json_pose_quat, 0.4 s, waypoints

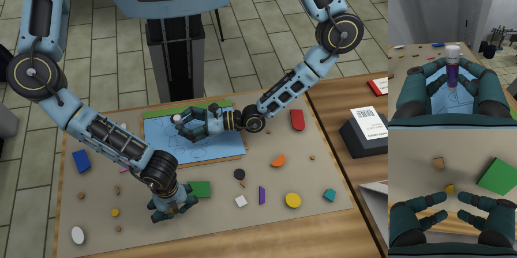R 525 -90 31, 16 5 -99, -27 96 1, 15, tips 19 -16 109, 19 16 109, -19 16 109, -19 -16 109. L 284 -35 83, -18 -97 -18, -98 18 0, 16, tips 18 16 130, 19 -16 130, -19 -16 130, -19 16 131. Base. Camera 723 -53 805, -50 7 -86, 17 99 -2
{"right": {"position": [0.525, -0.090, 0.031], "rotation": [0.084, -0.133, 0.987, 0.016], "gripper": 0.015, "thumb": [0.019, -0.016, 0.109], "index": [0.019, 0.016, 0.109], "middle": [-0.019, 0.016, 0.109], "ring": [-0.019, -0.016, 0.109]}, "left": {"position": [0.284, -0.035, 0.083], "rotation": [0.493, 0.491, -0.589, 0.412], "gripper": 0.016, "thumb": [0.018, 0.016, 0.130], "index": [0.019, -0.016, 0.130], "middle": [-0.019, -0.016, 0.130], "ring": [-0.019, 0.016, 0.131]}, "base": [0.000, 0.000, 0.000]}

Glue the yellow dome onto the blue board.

{"right": {"position": [0.538, -0.091, 0.024], "rotation": [0.093, -0.173, 0.980, 0.017], "thumb": [0.019, -0.016, 0.110], "index": [0.019, 0.017, 0.109]}, "left": {"position": [0.284, -0.034, 0.083], "rotation": [0.492, 0.493, -0.586, 0.413], "gripper": 0.000, "thumb": [0.019, -0.005, 0.121], "index": [0.019, 0.021, 0.106], "middle": [-0.019, 0.022, 0.105], "ring": [-0.019, -0.020, 0.108]}}
